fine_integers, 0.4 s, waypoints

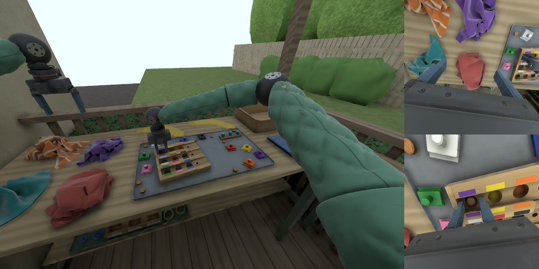R 754 113 842, 0 0 -100, 24 -97 0, 34. L 739 451 1107, 0 0 -100, 0 -100 0, 110. Camera 146 -11 1315, 84 -14 -53, -16 -99 0
75410,11269,84243,-31178,-3798,-21,3400,73890,45075,110703,31412,0,-29,11000

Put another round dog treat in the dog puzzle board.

75614,11544,86493,-31171,-3806,-37,3400,73896,45080,110698,31421,0,-13,11000
